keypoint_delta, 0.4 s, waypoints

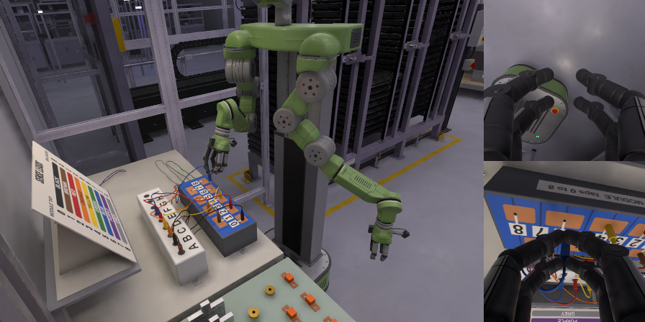R -153 597 999, -30 91 -29, 70 0 -71, 0, tips 19 -6 146, 18 5 146, -18 8 147, -18 -9 147. L 493 917 821, 1 100 0, -35 0 -94, 24, tips 18 20 146, 18 -20 147, -18 -20 147, -18 20 147. Base. Camera 1586, -3 49 87, 100 6 0

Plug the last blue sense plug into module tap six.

R501516501497500503503500496t500509496i500487494m500485493r500515493 L500500500502500504498500496i500500500m500500500r500500500 B500500500
